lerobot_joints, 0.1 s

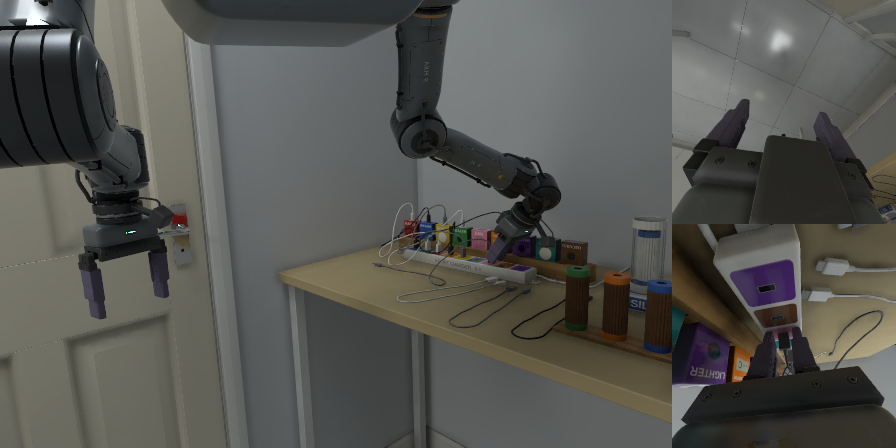R joints 33 7 102 67 18 -83 -133, 326 -608 51, 56 16 -82, -28 96 0, 25. L joints -49 5 -7 134 15 -85 23, 160 241 143, 0 0 -100, 50 -87 0, 94. Torso joints 669. Base. Camera -629 213 375, 91 -37 -18, -39 -92 -6
{"right_j1.pos": 33.0, "right_j2.pos": 7.0, "right_j3.pos": 102.1, "right_j4.pos": 67.1, "right_j5.pos": 17.8, "right_j6.pos": -82.8, "right_j7.pos": -132.9, "right_grip.pos": 26, "left_j1.pos": -48.5, "left_j2.pos": 5.1, "left_j3.pos": -6.5, "left_j4.pos": 133.7, "left_j5.pos": 15.5, "left_j6.pos": -85.0, "left_j7.pos": 22.8, "left_grip.pos": 100, "t1.pos": 668.7, "forward.pos": 0.0, "left.pos": 0.0, "turn_left.pos": 0.0}

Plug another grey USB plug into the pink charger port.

{"right_j1.pos": 32.9, "right_j2.pos": 7.1, "right_j3.pos": 102.0, "right_j4.pos": 67.0, "right_j5.pos": 17.8, "right_j6.pos": -82.8, "right_j7.pos": -132.9, "right_grip.pos": 28, "left_j1.pos": -48.5, "left_j2.pos": 5.2, "left_j3.pos": -6.6, "left_j4.pos": 133.7, "left_j5.pos": 15.5, "left_j6.pos": -85.0, "left_j7.pos": 22.8, "left_grip.pos": 100, "t1.pos": 668.7, "forward.pos": 0.2, "left.pos": 0.1, "turn_left.pos": 0.0}
